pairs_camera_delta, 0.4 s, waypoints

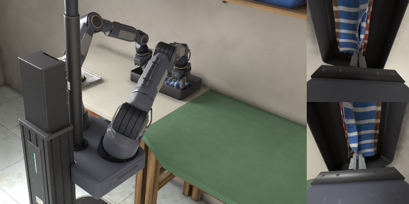R 156 -90 1976, 11 74 66, 60 -58 55, 5. L -42 -171 2091, 11 74 66, -60 58 -55, 3. Base. Camera 919, 7 -87 -49

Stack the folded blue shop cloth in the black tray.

R: position x=+8 y=-5 z=+2 rotation rx=+0.2 ry=+0.3 rz=-0.5 grip=+2 | L: position x=+8 y=-3 z=+3 rotation rx=+0.1 ry=+0.2 rz=-0.4 grip=-3 | base forward=+0 left=+0 turn_left=+0.0
